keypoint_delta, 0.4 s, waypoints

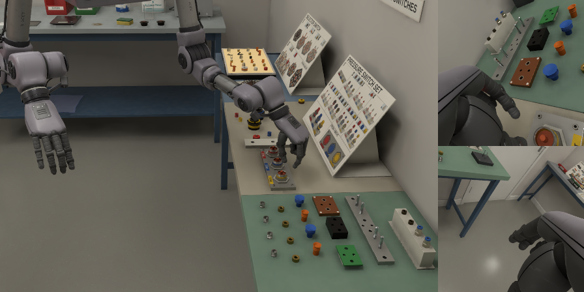R -383 567 961, 0 100 0, 56 0 -83, 96, tips 15 -12 123, 26 105 124, 5 106 125, -16 106 122, -40 102 103. L 225 706 1180, 0 100 0, -79 0 61, 13, tips 15 -27 125, 22 -67 126, 5 -43 71, -11 -40 64, -27 -38 57. Base. Camera 781, 1 49 87, 100 -1 0

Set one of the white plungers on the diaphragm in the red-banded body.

R501500500499500500499500501t500500500i500500500m500500500r500500500l500500500 L601515525493500504505500496t500506500i501495500m500500502r500500501l500500502 B500500500
